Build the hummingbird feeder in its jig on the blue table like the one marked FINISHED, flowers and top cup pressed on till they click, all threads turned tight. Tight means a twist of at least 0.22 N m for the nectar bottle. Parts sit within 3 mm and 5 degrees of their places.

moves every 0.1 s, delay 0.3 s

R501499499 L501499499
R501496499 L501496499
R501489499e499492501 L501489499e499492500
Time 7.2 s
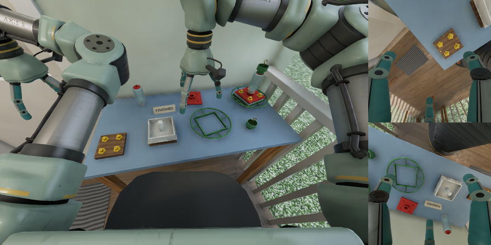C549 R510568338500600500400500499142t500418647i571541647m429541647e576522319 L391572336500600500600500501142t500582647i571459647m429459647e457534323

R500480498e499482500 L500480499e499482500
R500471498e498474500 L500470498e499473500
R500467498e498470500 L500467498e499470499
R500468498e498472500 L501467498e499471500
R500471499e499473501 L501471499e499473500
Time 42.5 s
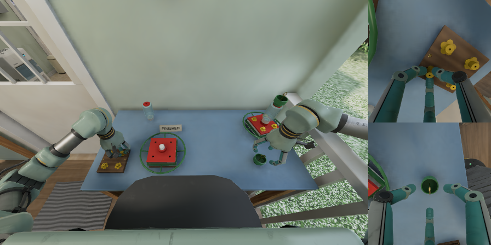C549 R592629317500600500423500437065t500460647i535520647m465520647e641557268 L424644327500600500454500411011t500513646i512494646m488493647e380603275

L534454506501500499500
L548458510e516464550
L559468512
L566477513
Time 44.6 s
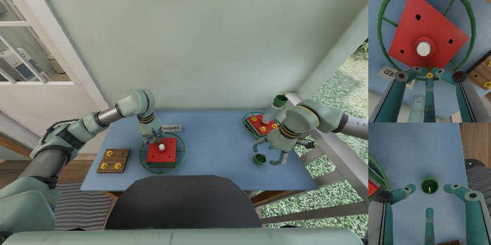C549 R592629317500600500423500437065t500460647i535520647m465520647e641557268 L466629335501600505454505411011t500514646i511494645m488493647e403591307

L500519499
L500518498i493504498
hold
L500505498
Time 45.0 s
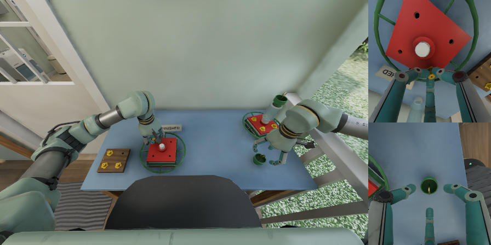C549 R592629317500600500423500437065t500460647i535520647m465520647e641557269 L466631336501600506455506411009t500514646i508495642m487494647e403593307

L500501498
L500498499
L499495499
L499495498e501501500
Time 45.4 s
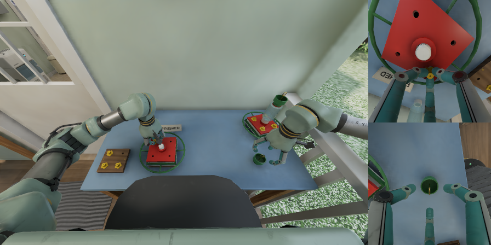C549 R592629317500600500423500437065t500460647i535520647m465520647e641557269 L466632336501600505455505411011t500514646i510494644m487493647e403593307

hold
hold
hold
hold
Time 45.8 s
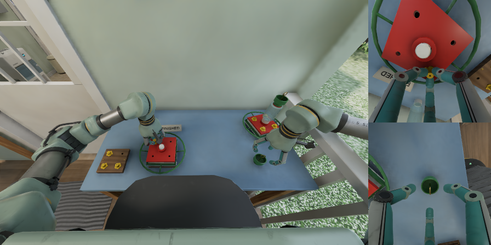C549 R592629317500600500423500437065t500460647i535520647m465520647e641557267 L466631335501600505455505411011t500514646i510494645m487493647e403593306

L499500499
L499502499t500489495i490506494m515508491
Lt500493496i494504496m511505493
Lt500500499i501500500m502501497
Lt500506500i506497501m496497499
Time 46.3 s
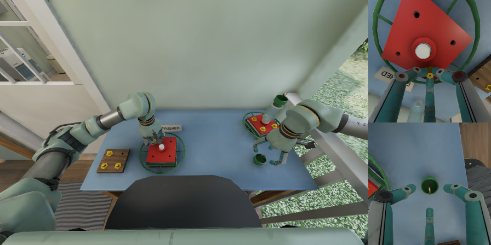C549 R592629317500600500423500437065t500460647i535520647m465520647e641557268 L466631335501600505455505411011t500514646i510494645m487493647e403593306

Lt500507501i507497502m496497500
Lt500507501i507497502m495497501
L499498499t500503501m498498501
L498489499500501500500t500501500i501499500
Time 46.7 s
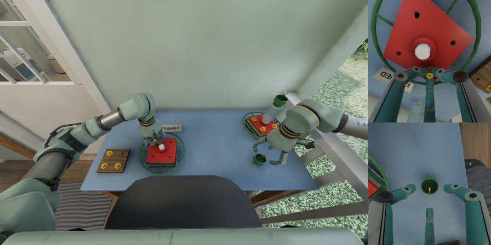C549 R592629317500600500423500437065t500460647i535520647m465520647e641557268 L466632335501600505455505411016t500516646i513492645m486492646e404594306

L495480497500504501500t500499500
L482476489499510501500i499500500
L468478481499517501500
L456486473499521500500
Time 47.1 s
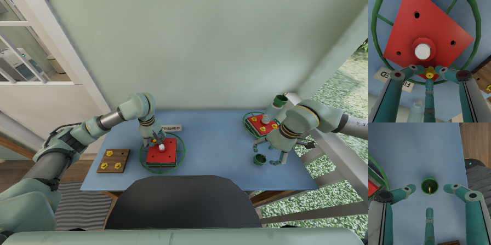C549 R592629317500600500423500437065t500460647i535520647m465520647e641557268 L466630335501600505454505411025t500521647i518490647m483490647e403591307

L450493470499523500500
L449500469498524500500
L449505469498524501500
L449510469498521501500
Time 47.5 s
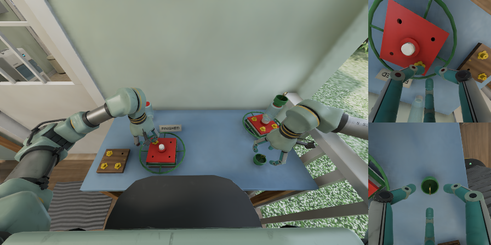C549 R592629317500600500423500437065t500460647i535520647m465520647e641557268 L456624329501600504439504421024t500520647i518490647m483490647e391587300

L449515469498517501500
L450522470499511501500
L454528472499506501500e475517442
L465530479499502501500e485520453
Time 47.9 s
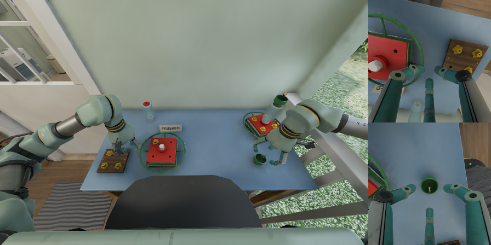C549 R592629317500600500423500437065t500460647i535520647m465520647e641557268 L439626320501600502421502439024t500520647i517490647m483490647e378589285

Re500497502 L478527486
L490518494
hold
L499502499
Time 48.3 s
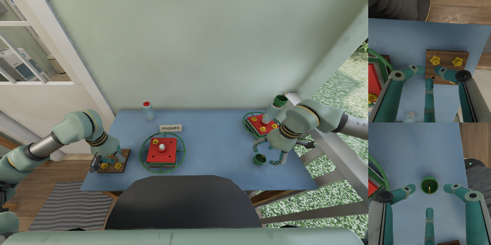C549 R592629317500600500423500437065t500460647i535520647m465520647e641557268 L425635311501600501416501445024t500520647i517490647m483490647e371594268

hold
hold
hold
L500504499
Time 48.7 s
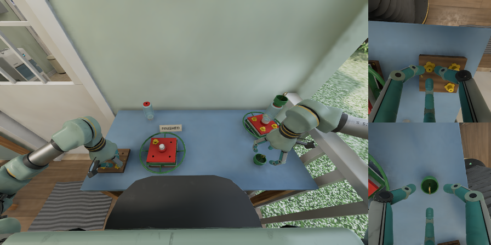C549 R592629317500600500423500437065t500460647i535520647m465520647e641556268 L424639311500600500416501445024t500520647i517490647m483490647e371596266

L500510499
L501514498
L500514498t500496500i496502500m504503500
L500509499t500495500i495503500m505503500
L500504500500499500500t500495500m505503500
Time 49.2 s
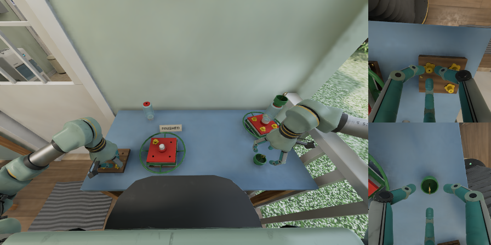C549 R592629317500600500423500437065t500460647i535520647m465520647e641556268 L424641310500600500416500445024t500520647i517490647m483490647e372598265

Lt500495500i495503500m505503500
L500499499t500495500i495503500m505503500
Lt500498499i497502498m503502498
Lt500494497i492505495m508505495
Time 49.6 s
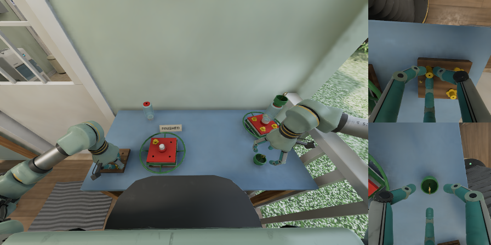C549 R592629317500600500423500437065t500460647i535520647m465520647e641556268 L424644310500600500417500445015t500515647i513492647m487492647e372599264

Lt500491494i487508491m513508491
Lt500489494i485509490m515509490
L500494499i485509491
L500484499
